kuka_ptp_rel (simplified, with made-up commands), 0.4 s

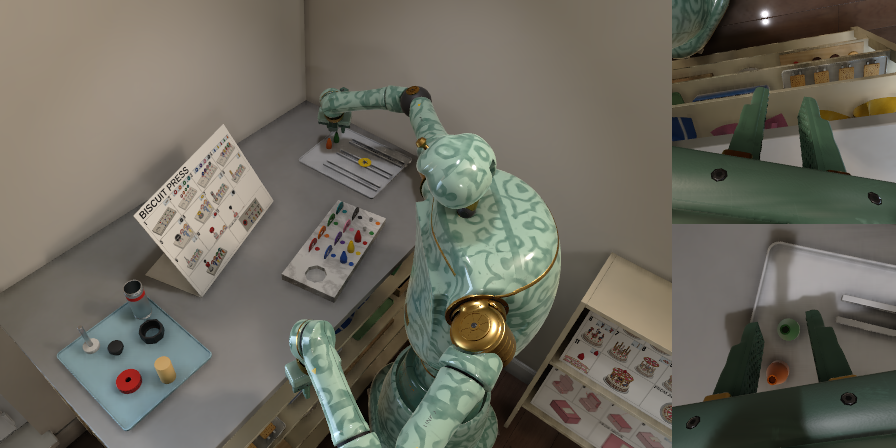R joints 70 91 -83 70 88 -80 -65, 313 -790 65, -10 -50 -86, -98 22 -1, 36. L joints 68 52 -60 126 126 -132 52, 394 223 105, 0 0 -100, 90 44 0, 26. Torso joints 314. Base. Camera 383 761 1215, -3 -68 -73, -100 3 2

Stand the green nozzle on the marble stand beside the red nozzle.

R: PTP_REL {A1 -3.85, A2 -3.81, A3 -2.31, A4 -5.05, A5 -0.68, A6 6.62, A7 -0.76}
